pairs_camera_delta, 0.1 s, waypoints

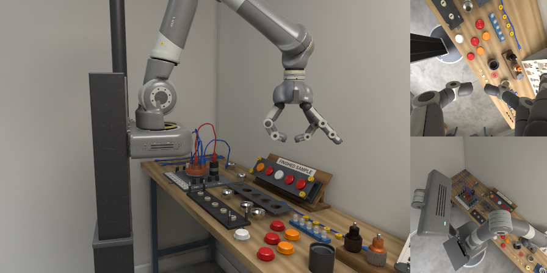R 252 13 942, 0 98 18, 99 3 -13, 21, tips 0 -23 158, 30 125 157, 0 21 160, -30 124 157. Base. Camera 558, 1 -98 -18

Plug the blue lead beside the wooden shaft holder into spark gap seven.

position x=-1 y=+0 z=-1 rotation rx=-0.1 ry=+0.0 rz=-0.1 grip=+1 thumb thumb_x=+0 thumb_y=+1 thumb_z=-1 index index_x=+0 index_y=-1 index_z=+1 middle middle_x=+0 middle_y=+0 middle_z=+0 ring ring_x=+0 ring_y=+0 ring_z=+0 | base forward=+0 left=+0 turn_left=+3.8
